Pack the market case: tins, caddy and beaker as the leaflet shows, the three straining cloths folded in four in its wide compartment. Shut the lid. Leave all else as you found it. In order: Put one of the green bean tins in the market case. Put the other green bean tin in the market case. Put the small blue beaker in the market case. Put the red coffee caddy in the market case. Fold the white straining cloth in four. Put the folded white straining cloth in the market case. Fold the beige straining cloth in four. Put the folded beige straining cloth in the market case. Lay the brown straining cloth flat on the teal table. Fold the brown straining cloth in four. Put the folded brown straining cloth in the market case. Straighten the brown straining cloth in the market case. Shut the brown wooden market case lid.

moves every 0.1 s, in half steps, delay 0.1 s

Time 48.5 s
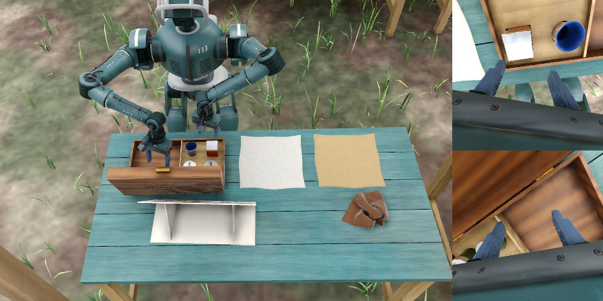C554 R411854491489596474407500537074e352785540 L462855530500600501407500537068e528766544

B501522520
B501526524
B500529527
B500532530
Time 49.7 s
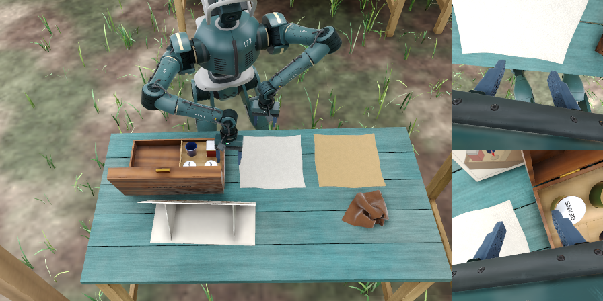C554 R487854491496596472401499512074e415785523 L526855542499600500401499512068e584766571

B501525524
B501521520
B500517515
B500512510
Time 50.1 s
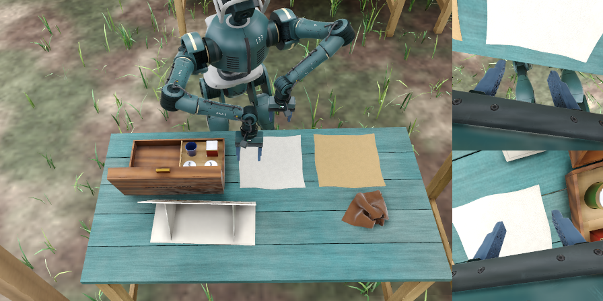C554 R506854494498596472400499505074e433785521 L542855547499600500400499505068e598766582

B500506506
hold
hold
hold
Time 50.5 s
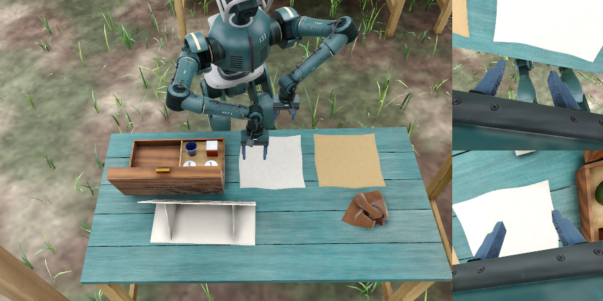C554 R510854495498596472400499503074e439785521 L545855549499600500400499503068e602766585

hold
hold
R524530482500500500462 L484532492500500500468
R548560467 L469566485
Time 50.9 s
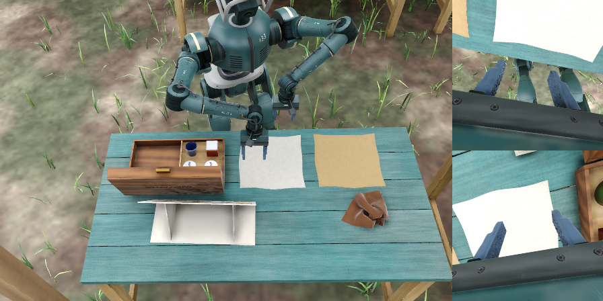C554 R510855494499596472400500503074e438785521 L544855549499600500400499503068e602766585

R558576459 L464582482
R558572459501500498500 L466576483498500499500e455540452
R558572462 L469570485e458538458
R556570462 L474566485e467540466
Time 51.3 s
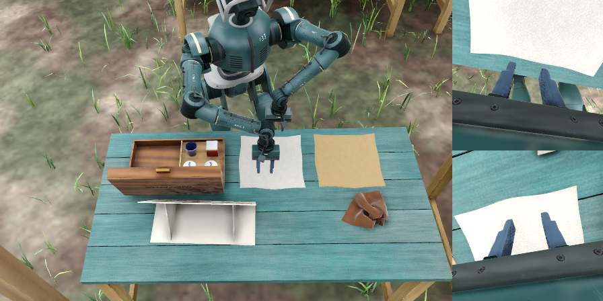C554 R522870486499596473400500504038e452795519 L537872545500600500400500503036e594774574

R540564471 L480558490500502500500e471536474
R525554483 L487546494
R512540493 L492534497
R504530498 L498526499
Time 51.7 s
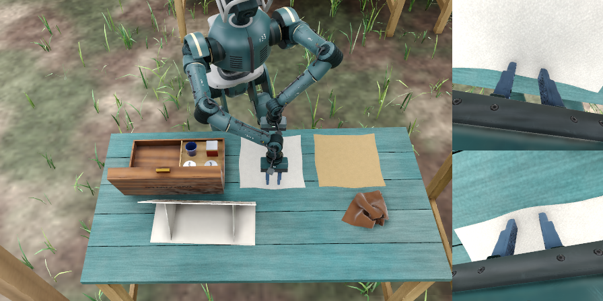C554 R530884480499596473400500503036e465806520 L533884543500600500400500504036e587784568

R501516498 L502514501
R500506500
L500502500
hold
R500504500500502500490 L500502500500500500490
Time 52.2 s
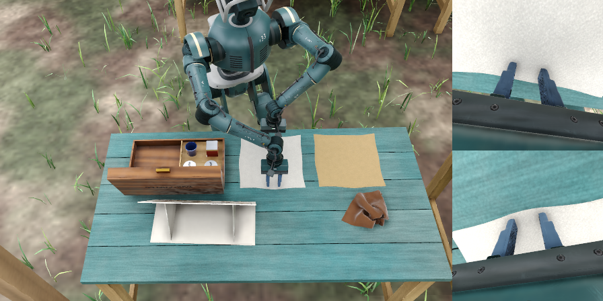C554 R530886480499596472400500503036e465807520 L533886543500600500400500504036e587785567

R500504500500502500490 L500504500500500500490
R499504502500500500490 L500504500500500500490
R499504502502500501490 L500504500500500500490
R498504499503500499490 L502504501500500500490
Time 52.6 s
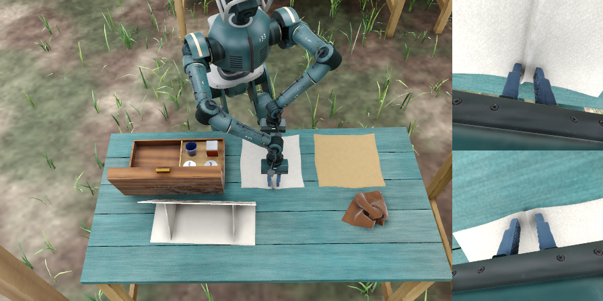C554 R530886480499596472400500504017e465807520 L533886543500600500400500504016e587785567

R500504500501500498491 L502504501500500500492
R498504499500500500500
L500504500
R500504500500500500503
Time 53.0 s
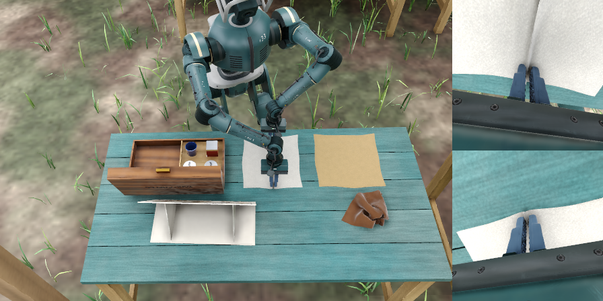C554 R530886480499596473400500504007e465807520 L533886543500600500400500504008e587785567

hold
hold
R497502501502500501495 L500502500500500500495
R497498501502500501495 L500500500
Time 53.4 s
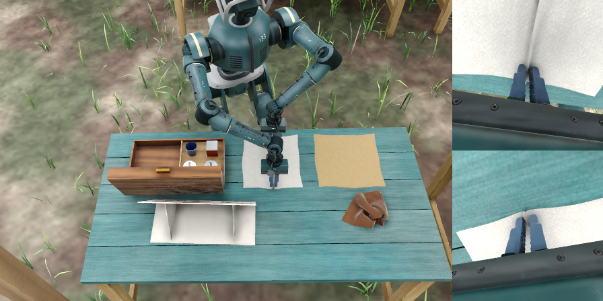C554 R530886480499596472400500504009e465807520 L533886543500600500400500504007e587785567

L500498500
hold
hold
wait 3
R529468500493500500500e524480504 L527468499496500499500
